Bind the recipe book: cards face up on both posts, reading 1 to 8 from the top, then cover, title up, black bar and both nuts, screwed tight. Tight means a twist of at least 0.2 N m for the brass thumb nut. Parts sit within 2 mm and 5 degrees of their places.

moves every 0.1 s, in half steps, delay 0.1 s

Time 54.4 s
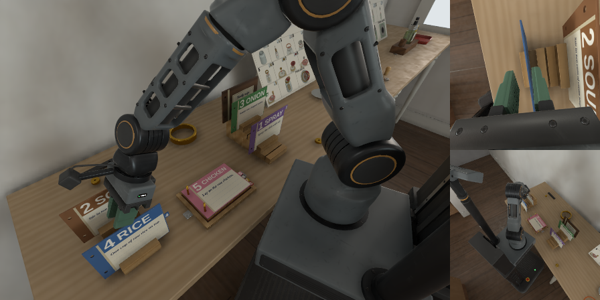C542 R446608319463587466432500573021e526507337

R493544493
R497536495
R499526498
hold
R501504502
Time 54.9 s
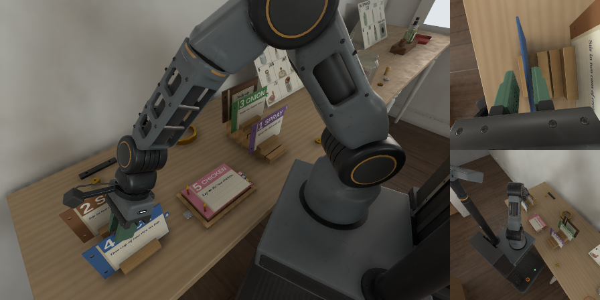C542 R445616318463587466432500573021e520511336

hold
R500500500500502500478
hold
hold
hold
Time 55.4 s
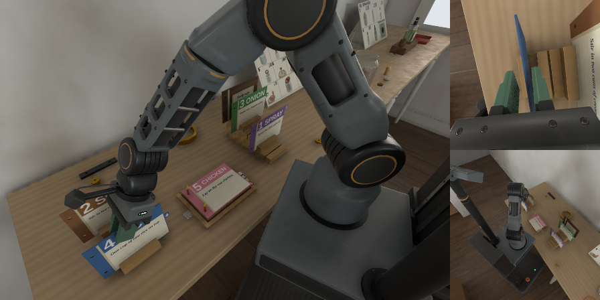C542 R445616318463587466433500574014e520511336

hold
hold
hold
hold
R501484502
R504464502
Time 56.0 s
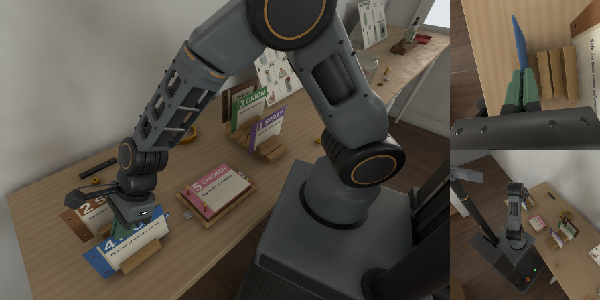C542 R445616318463587466433500574002e521510336

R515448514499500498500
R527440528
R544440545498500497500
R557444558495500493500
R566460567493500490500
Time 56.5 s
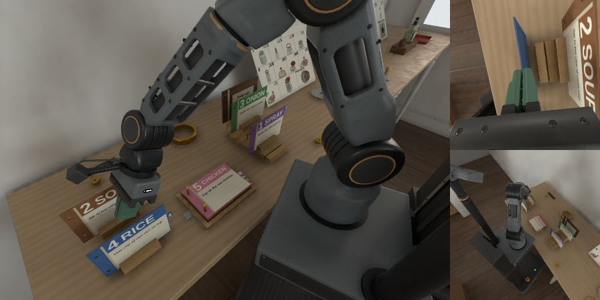C542 R454600327465587465433503574000e536502340

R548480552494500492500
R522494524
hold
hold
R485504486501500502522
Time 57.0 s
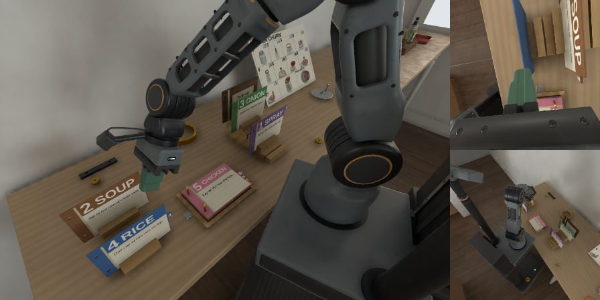C542 R461597333468587462433507574000e541500342

R470512467503500505500
R454522451506498505500
R448526446506498505500
R458526456505500507500
R472526471
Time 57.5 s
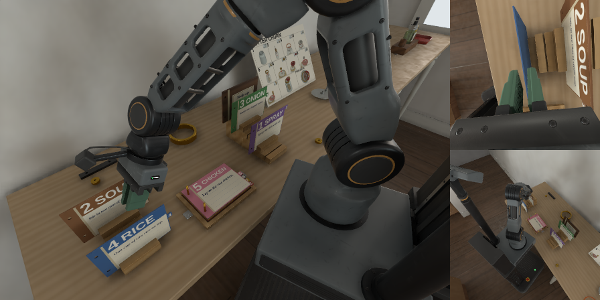C542 R451602323465587466432502573020e531504338

R488516486
hold
hold
hold
hold
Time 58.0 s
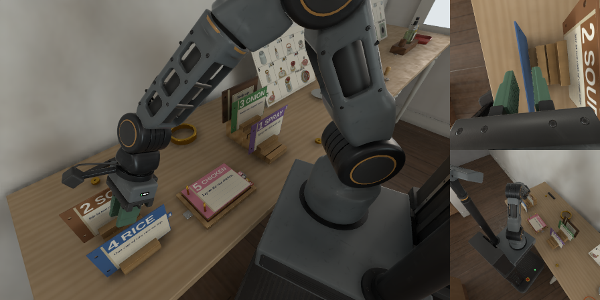C542 R448605320464587466432500574022e529505337

R495514496
R492528491
R489542488
R492544491
R495536496
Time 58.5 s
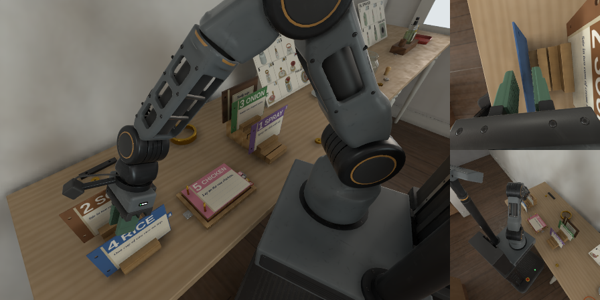C542 R446613318464587466432501574022e523509337

R497524499
R501514502
R501504502
hold
R500500500500500500478
R500500500
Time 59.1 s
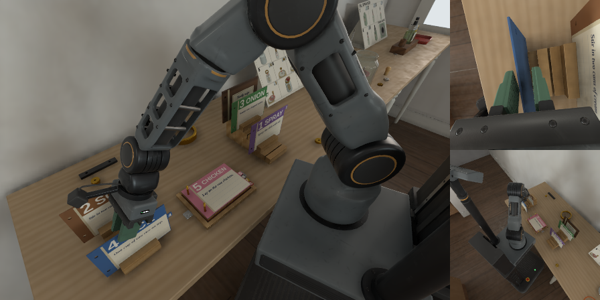C542 R446616319464587466432500574022e521510336

hold
hold
hold
hold
hold
